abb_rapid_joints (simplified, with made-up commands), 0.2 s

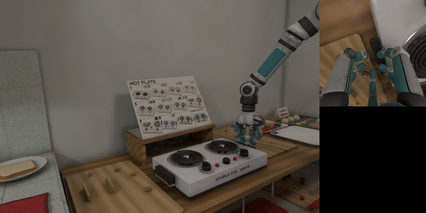R joints -27 31 111 2 37 6, 500 227 77, 0 2 -100, 94 33 1, 38, tips 0 -29 146, 30 -11 143, 13 20 143, -17 23 146, -27 -9 146. Torso joints 694. Base. Camera -169 1054 446, 87 -46 -18, -48 -88 -5
MoveAbsJ [-26.7,30.9,111.4,1.8,37.2,5.8], v10, fine, tool0;
g_MoveTo 38.1;
Set_thumb [0.0,-29.0,146.3];
Set_index [30.0,-11.2,143.4];
Set_middle [12.6,19.9,143.3];
Set_ring [-16.6,23.3,146.2];
Set_little [-27.0,-9.0,146.4];
Set_torso [694.0];
Set_base [0.0,0.0,0.0];

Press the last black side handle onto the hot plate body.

MoveAbsJ [-27.0,29.8,111.6,0.1,38.4,7.5], v40, fine, tool0;
g_MoveTo 54.3;
Set_thumb [0.0,-36.0,146.3];
Set_index [35.0,-10.7,147.4];
Set_middle [23.6,31.4,147.3];
Set_ring [-21.6,28.8,146.2];
Set_little [-34.5,-11.5,146.4];
Set_torso [693.1];
Set_base [0.1,0.0,0.0];
